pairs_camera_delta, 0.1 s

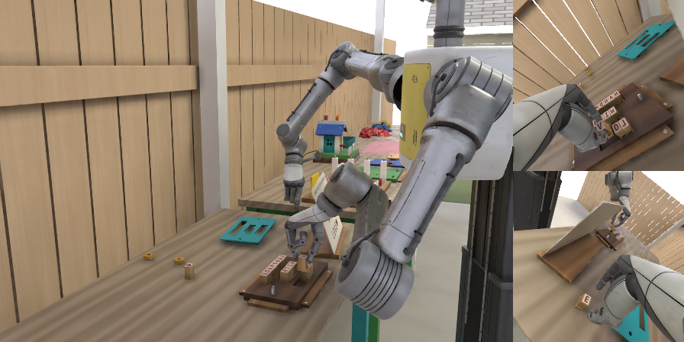R 140 124 1693, 1 98 20, -14 20 -97, 24, tips 14 23 134, 16 79 135, 7 47 80, -11 44 71. L 115 211 1215, -2 98 21, 92 10 -38, 6, tips 16 -34 134, 17 -66 135, 7 -49 68, -11 -46 60. Base. Camera 543, -1 -98 -21

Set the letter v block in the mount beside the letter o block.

R: position x=+0 y=+0 z=+0 thumb thumb_x=+0 thumb_y=+0 thumb_z=+0 index index_x=+0 index_y=+0 index_z=+0 middle middle_x=+0 middle_y=+0 middle_z=+0 ring ring_x=+0 ring_y=+0 ring_z=+0 | L: position x=+1 y=+14 z=+3 rotation rx=+1.2 ry=-0.8 rz=+2.2 grip=-6 thumb thumb_x=+1 thumb_y=-10 thumb_z=-3 index index_x=+1 index_y=+10 index_z=-3 middle middle_x=+0 middle_y=+0 middle_z=+0 ring ring_x=+0 ring_y=+0 ring_z=+0 | base forward=+0 left=+0 turn_left=+0.0
